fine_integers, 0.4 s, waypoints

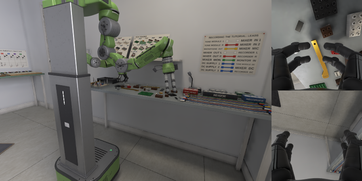R 64 -649 942, -1 -20 -98, 98 21 -5, 126, tips 18 -74 147, 18 74 147, -18 74 147, -18 -74 147. L 508 -38 846, -1 0 -100, 93 -37 -1, 28, tips 19 22 130, 18 -22 131, -18 -22 130, -18 22 131. Base. Camera -691 -776 1107, 88 42 -24, 43 -90 2
6356,-64900,94194,18849,23443,-2488,12610,1844,-7385,14667,1842,7367,14672,-1842,7368,14672,-1842,-7367,14672,50801,-3807,84601,-25940,-17633,71,2783,1858,2210,13035,1842,-2174,13064,-1842,-2224,13028,-1842,2211,13085,0,0,0

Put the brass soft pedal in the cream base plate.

6372,-64902,94186,18846,23439,-2490,12610,1844,-7381,14669,1842,7362,14675,-1842,7362,14675,-1842,-7362,14674,50073,-11680,82309,-22509,-21951,50,2805,1858,2225,13038,1842,-2152,13055,-1842,-2232,13020,-1842,2220,13077,-1,2,1
